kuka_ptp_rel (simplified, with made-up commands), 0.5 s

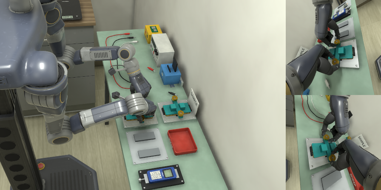R joints -68 15 64 100 14 -81 -46, 438 -44 901, 0 1 -100, 66 75 1, 9, tips 7 30 123, 17 62 125, 6 45 63, -10 43 56, -22 41 51. L joints 34 18 -53 96 38 -77 -39, 441 49 900, 0 0 -100, -47 88 0, 9, tips 21 -30 124, 15 -64 125, 7 -45 63, -10 -43 56, -22 -42 51. Torso joints 676. Base. Camera 154 -872 1957, 22 66 -72, 97 -22 9

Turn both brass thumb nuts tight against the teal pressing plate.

R: PTP_REL {A1 0.05, A2 0.04, A3 -0.01, A4 -0.02, A5 -0.01, A6 -0.03, A7 -0.03}
R: GRIP(12.4)
R: SET_thumb({thumb_x -18.0, thumb_y -39.6, thumb_z 16.3})
R: SET_index({index_x -4.9, index_y 35.3, index_z 16.5})
L: GRIP(13.1)
L: SET_thumb({thumb_x 7.6, thumb_y 36.5, thumb_z 15.5})
L: SET_index({index_x -7.2, index_y -39.4, index_z 18.5})
